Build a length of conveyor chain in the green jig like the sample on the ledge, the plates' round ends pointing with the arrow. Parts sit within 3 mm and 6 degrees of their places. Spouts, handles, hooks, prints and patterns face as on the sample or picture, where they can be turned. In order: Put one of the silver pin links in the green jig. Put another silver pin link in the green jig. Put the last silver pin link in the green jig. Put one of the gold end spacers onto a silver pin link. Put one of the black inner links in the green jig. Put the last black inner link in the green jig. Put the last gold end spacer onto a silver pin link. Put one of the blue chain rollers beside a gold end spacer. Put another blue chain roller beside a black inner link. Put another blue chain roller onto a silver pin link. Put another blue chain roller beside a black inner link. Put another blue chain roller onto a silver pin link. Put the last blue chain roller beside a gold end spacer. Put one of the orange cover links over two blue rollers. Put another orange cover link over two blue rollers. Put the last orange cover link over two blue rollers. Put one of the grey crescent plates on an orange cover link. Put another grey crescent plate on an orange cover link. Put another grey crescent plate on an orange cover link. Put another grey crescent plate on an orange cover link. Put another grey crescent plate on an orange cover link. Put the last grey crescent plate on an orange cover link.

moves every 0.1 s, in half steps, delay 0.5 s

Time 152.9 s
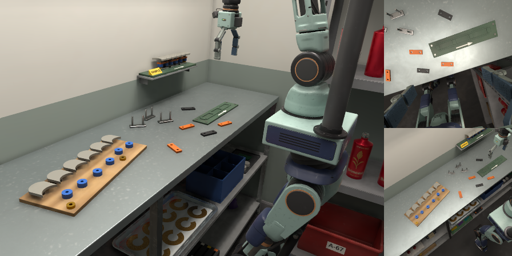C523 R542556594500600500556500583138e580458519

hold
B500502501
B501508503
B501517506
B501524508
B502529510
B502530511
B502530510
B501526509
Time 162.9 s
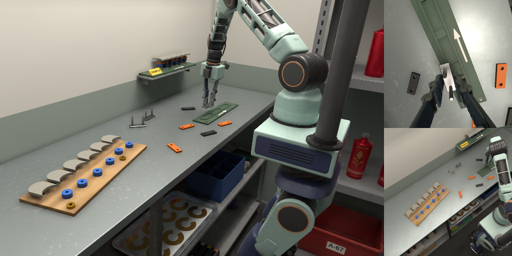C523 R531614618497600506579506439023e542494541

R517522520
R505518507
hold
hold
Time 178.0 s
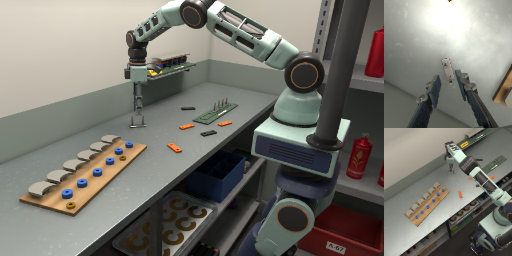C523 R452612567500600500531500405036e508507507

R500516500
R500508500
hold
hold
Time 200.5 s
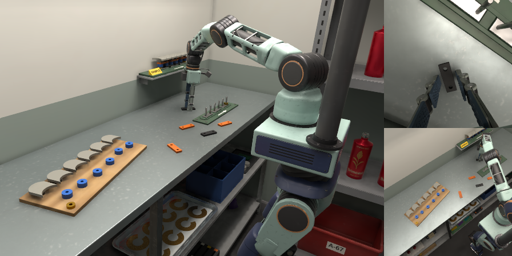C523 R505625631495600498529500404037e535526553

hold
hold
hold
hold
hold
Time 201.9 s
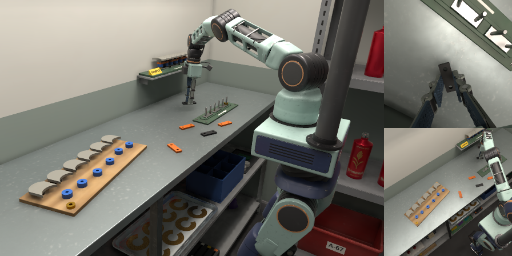C523 R507613631495600499541501409023e536518551

R599502507498456499500
R579508506500468500500
R556516505500482500500
R530518502
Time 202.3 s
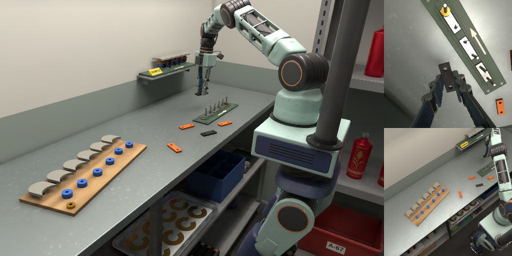C523 R524605632496600497567500426023e542509552

R510518501
R503510500
hold
R500500500
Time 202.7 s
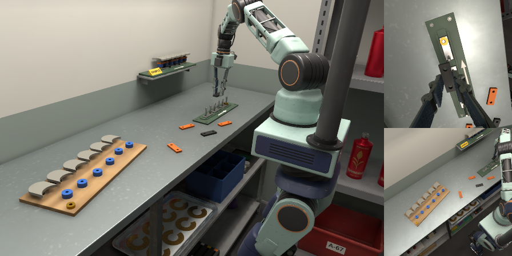C523 R543606634497600496585500448023e552505554

hold
hold
hold
R500502500
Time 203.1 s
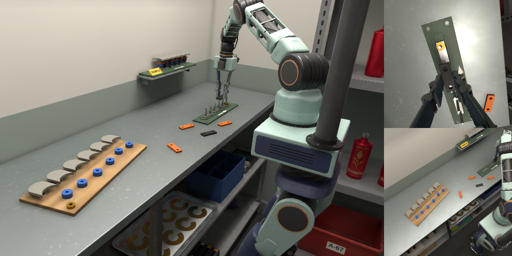C523 R546609634497600495586500449023e554506556

R502504501
R500508503
R500510500
R500510500
R500508500
R500506500
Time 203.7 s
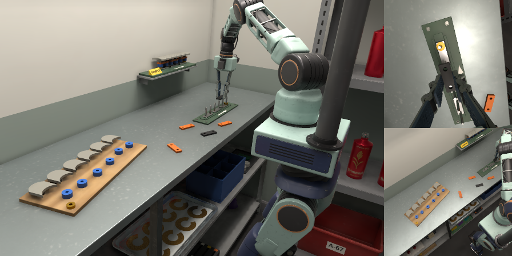C523 R545609634497600495586500449023e554506556

hold
hold
hold
R500510500
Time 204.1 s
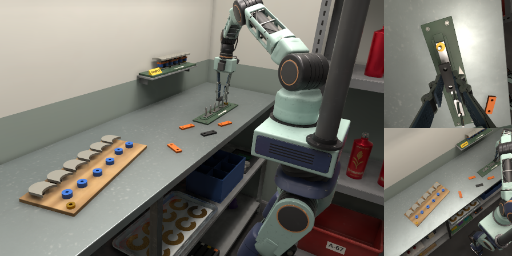C523 R546611634497600495586500449023e554507556

R500524500
R500536500
R500538500
R500532500
R500520500
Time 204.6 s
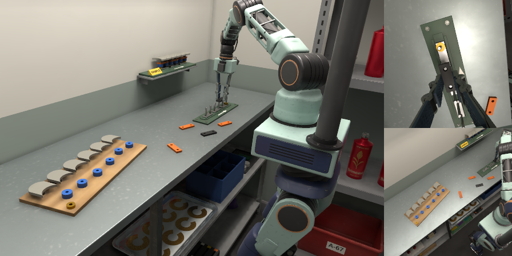C523 R546612634497600495586500449023e554507556

R500510500
R500504500500500500510
R500500500500500500508
hold
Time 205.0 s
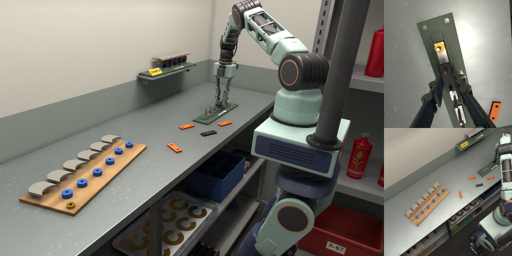C523 R546619634497600495586500449023e553511558

hold
hold
hold
R500486500
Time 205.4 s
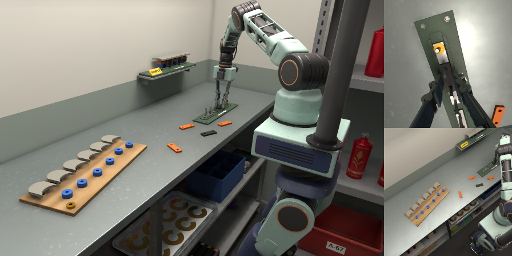C523 R546621634497600495586500449025e553512559

R498470499500500500505
R498450493
R495442481
R490456453500504500500
R483480426498508499500e470438449
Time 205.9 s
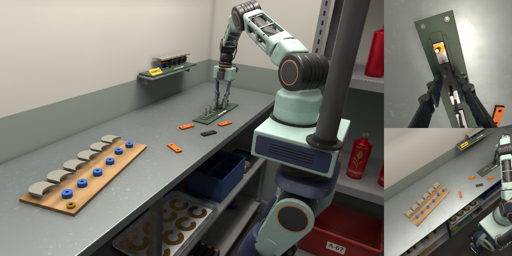C523 R546621634497600495586500449031e553511558

R476494410500512497500e466436438
R474500403501516498500e471438434
R475500399501518498500
R475500396500518497500
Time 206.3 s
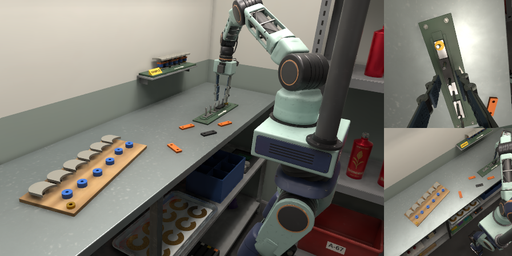C523 R545612633497600496586500449036e553505555

R475502396500516497500
R476502397500516497500
R476500397498518499500
R475500399498518499500
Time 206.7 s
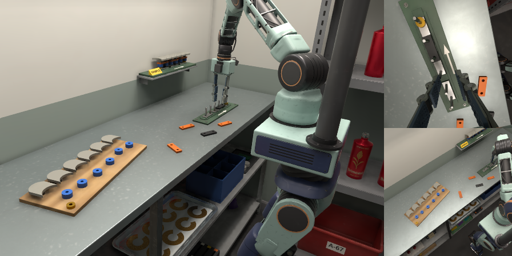C523 R541609614498600497581500442036e547491542

R475502399500518497500
R475504399501516498500
R477512406501514498500
R480522418498512499500
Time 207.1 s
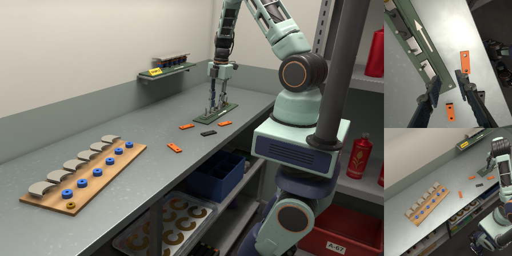C523 R536609592499600499573500432036e543480527

R486536444
R492544470498504499500
R499536489500502500500
R498522496
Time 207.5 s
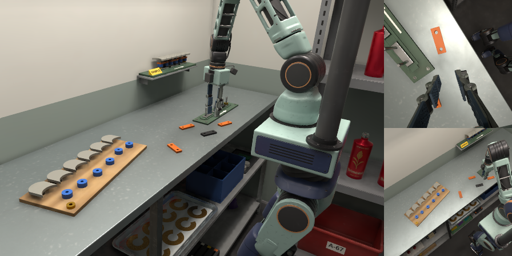C523 R531609570499600500563501422036e542472513

R500510500
hold
hold
hold
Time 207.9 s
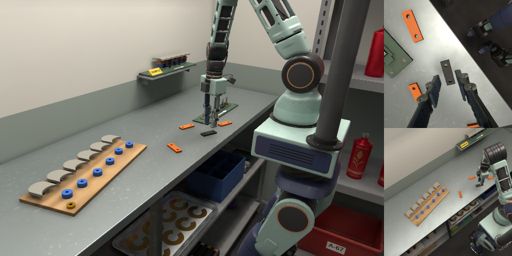C523 R528617557500600500558500419036e539473509

hold
R500512503
R501524506
R499526504
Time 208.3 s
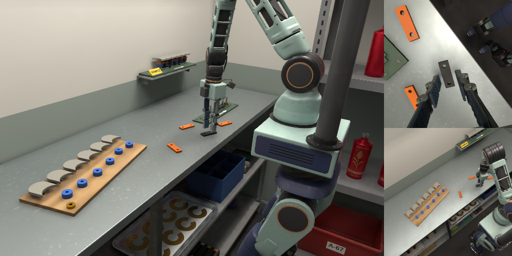C523 R528620556500600500558500419036e538474511

R499520502
hold
hold
hold
R500500500500500500476
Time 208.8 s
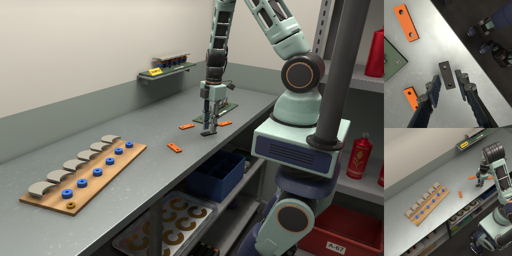C523 R528622557500600500558500419036e537476513

hold
hold
hold
hold
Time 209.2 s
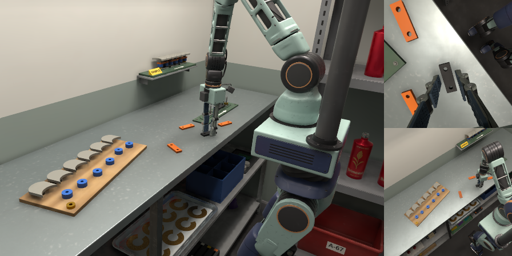C523 R528625557500600500558500419036e536477515

hold
hold
hold
R500486500
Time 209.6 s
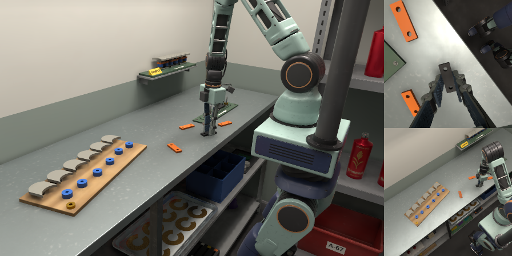C523 R528625557500600500558500419023e536477515

R500466500
R502440504500496500500
R503422515498490499500
R505424538498486499500
R507438563498482499500
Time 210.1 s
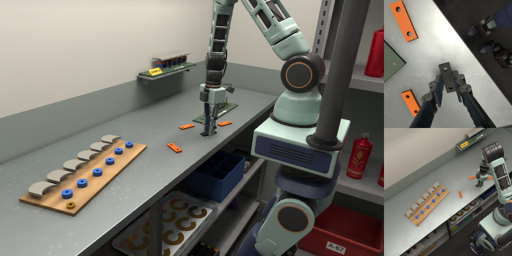C523 R528625557500600500558500419023e536477515

R511464587500480500500
R513486600500478500500
R514498605500478500500
R512500604500480500500
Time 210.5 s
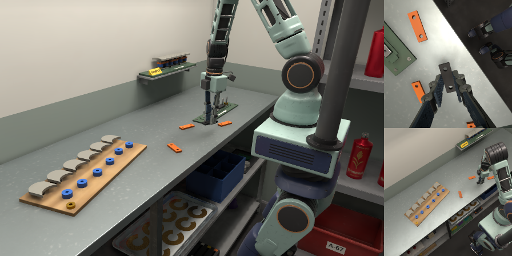C523 R528610560500600500562500422023e541471508

R512500604502480501500
R512500601502480501500
R512498598503482500500
R511502590503484500500
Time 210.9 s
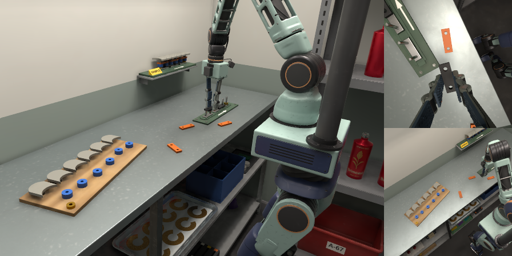C523 R530604582500600499575499434023e543474518

R508512569502490501500
R507522548502496501500
R504524524
R499518507
